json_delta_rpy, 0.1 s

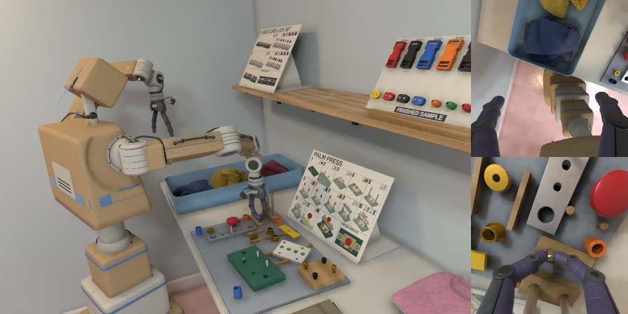R 492 -300 801, 0 0 -100, 3 100 0, 6, tips 0 -10 146, 0 12 146. L 377 160 1132, 0 0 -100, 0 -100 0, 126, tips 0 75 146, 0 -74 147. Base. Camera -433 -1287 1497, 61 73 -30, 74 -67 -10

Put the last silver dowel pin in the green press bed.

{"right": {"grip": 0.00, "thumb": {"thumb_x": 0.0, "thumb_y": 1.9, "thumb_z": -0.5}, "index": {"index_x": 0.0, "index_y": -1.0, "index_z": 0.3}}}
